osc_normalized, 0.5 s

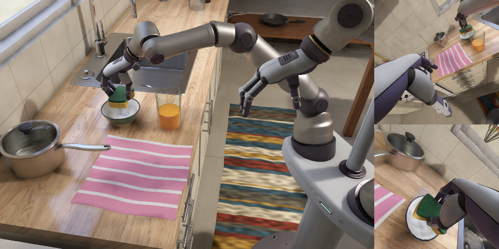R 674 -453 113, 0 0 -100, 88 -48 0, 39, tips 17 18 138, 25 74 138, 6 73 139, -13 70 135. L 392 23 314, 0 0 -100, -93 36 0, 106, tips 17 12 136, 28 -115 137, 5 -116 138, -18 -116 134. Camera 815 556 781, -29 -72 -63, -93 37 0

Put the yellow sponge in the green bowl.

[0.003, -0.006, -0.156, 0.000, 0.000, 0.000, 0.56, 0.000, 0.000, 0.000, 0.000, 0.000, 0.000, 0.000, 0.000, 0.000, 0.000, 0.000, 0.000, 0.000, 0.000, 0.000, 0.000, 0.000, 0.000, -1.00, 0.000, 0.000, 0.000, 0.000, 0.000, 0.000, 0.000, 0.000, 0.000, 0.000, 0.000, 0.000]
